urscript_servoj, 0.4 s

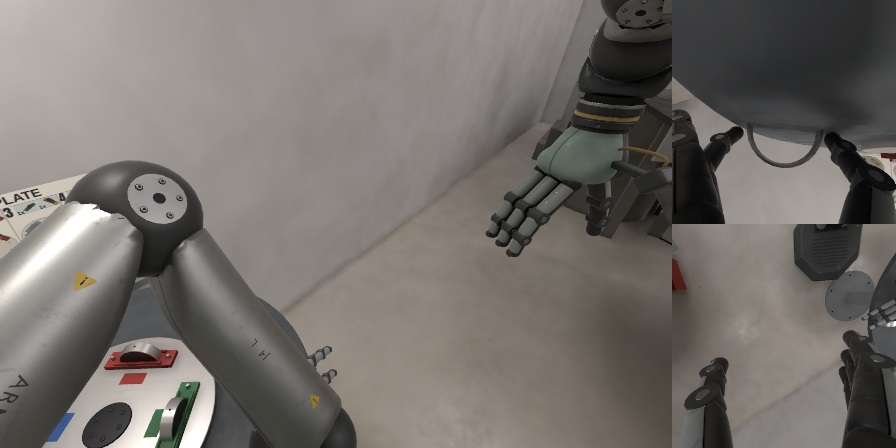R joints -7 144 20 105 -79 53 34, 432 -383 342, -1 0 -100, 0 100 0, 126, tips 0 -75 145, 23 74 147, 0 74 147, -23 74 147. L joints 111 -17 -133 124 -81 -39 154, 484 33 16, 76 6 -65, -9 100 -2, 94, tips 0 57 145, 23 -100 131, 0 -55 147, -23 -99 132. Torso joints 686. Base. Camera 142 -18 583, 82 -15 -55, -18 -98 0
servoj([-0.1175, 2.5194, 0.3462, 1.8351, -1.3721, 0.9325, 0.5950]) # right
rq_move(0) # right
set_thumb([0.000, -0.075, 0.145]) # right
set_index([0.023, 0.074, 0.147]) # right
set_middle([0.000, 0.074, 0.147]) # right
set_ring([-0.023, 0.074, 0.147]) # right
servoj([1.9330, -0.2951, -2.3175, 2.1688, -1.4181, -0.6743, 2.6829]) # left
rq_move(65) # left
set_thumb([0.000, 0.057, 0.145]) # left
set_index([0.023, -0.100, 0.131]) # left
set_middle([0.000, -0.055, 0.147]) # left
set_ring([-0.023, -0.099, 0.132]) # left
set_torso([0.686])
set_base([0.000, 0.000, 0.0000])

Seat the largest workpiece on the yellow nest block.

servoj([-0.1181, 2.5200, 0.3473, 1.8354, -1.3719, 0.9326, 0.5964]) # right
servoj([1.9474, -0.2433, -2.2920, 2.1774, -1.3751, -0.6580, 2.6080]) # left
rq_move(64) # left
set_index([0.023, -0.102, 0.130]) # left
set_ring([-0.023, -0.102, 0.129]) # left
set_base([0.000, 0.000, -0.0006])
